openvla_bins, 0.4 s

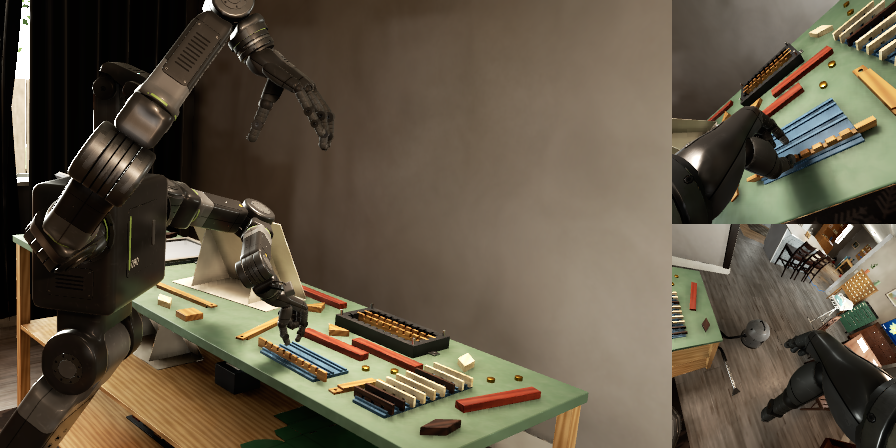R -74 -136 1206, -8 98 19, 98 10 -14, 96, tips 15 -12 123, 21 106 124, 4 106 125, -13 107 122, -28 104 102. L -106 281 1877, -2 97 24, -72 15 -67, 8, tips 15 -30 124, 16 -63 125, 7 -44 74, -10 -40 66, -22 -39 59. Base. Camera 1572, 7 -98 -19

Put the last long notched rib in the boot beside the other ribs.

128 128 128 128 128 128 255 128 128 128 128 128 128 128 128 128 128 128 128 128 128 128 126 141 130 128 128 128 22 128 128 128 128 128 128 128 128 128 128 128 128 128 128 128 128 128 128
